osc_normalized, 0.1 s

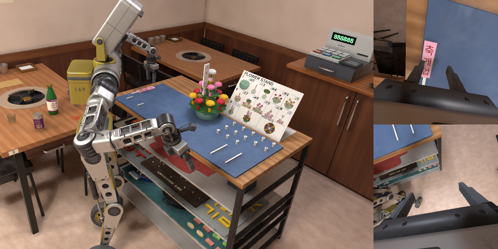R 364 -487 218, 37 21 -91, 49 -87 0, 110. L 290 601 94, 0 0 -100, 57 -82 0, 54. Base. Camera 179 -1527 1000, 15 85 -51, 99 -14 7

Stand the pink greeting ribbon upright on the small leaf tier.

[0.000, 0.000, 0.000, 0.000, 0.000, 0.000, -1.00, -0.009, 0.045, -0.047, 0.004, -0.002, 0.004, 0.02, 0.000, 0.000, 0.000]
